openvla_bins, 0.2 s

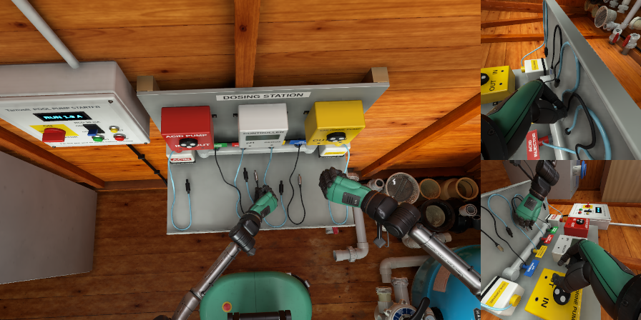R 248 39 921, -4 -57 82, -100 4 -2, 10, tips 15 29 124, 15 65 125, 6 43 74, -10 40 66, -22 39 60. L 67 103 1155, -21 -55 80, -96 25 -8, 0, tips 13 -39 126, 17 -49 125, 6 -44 68, -10 -40 61, -21 -40 54. Camera 1156, 1 -26 -97

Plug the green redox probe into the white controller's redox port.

128 128 128 128 128 128 28 128 128 128 128 128 128 128 128 128 128 128 128 128 128 128 128 130 127 128 129 131 1 128 128 128 128 128 128 128 128 127 128 127 128 128 128 128
